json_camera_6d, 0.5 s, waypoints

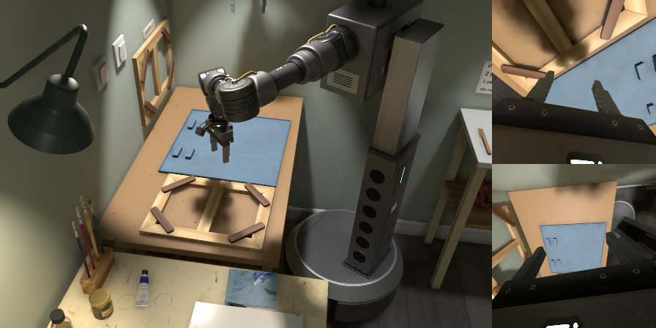R 10 -616 1930, -1 78 62, 100 2 -1, 110. L -91 -37 1694, -1 79 62, -54 -52 66, 70. Base. Camera 1163, 1 -79 -62
{"right": {"position": [0.010, -0.616, 1.930], "rotation": [0.023, -0.620, 0.784, 1.000, 0.020, -0.013], "gripper": 0.110}, "left": {"position": [-0.091, -0.037, 1.694], "rotation": [-0.842, 0.328, -0.428, -0.539, -0.521, 0.661], "gripper": 0.070}, "base": [0.000, 0.000, 0.000]}

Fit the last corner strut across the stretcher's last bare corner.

{"done": true}
